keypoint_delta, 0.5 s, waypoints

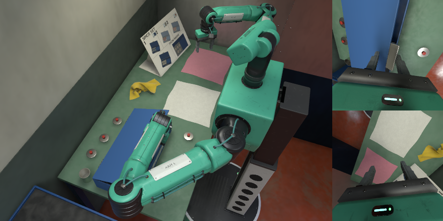R 210 954 1206, 1 100 -1, -95 1 -31, 73. L -74 1089 660, -22 97 9, 90 24 -36, 47. Base. Camera 2135, -1 78 62, 100 1 0

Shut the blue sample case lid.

R500500500499500500499500500 L513542494494504503479489509 B500500500
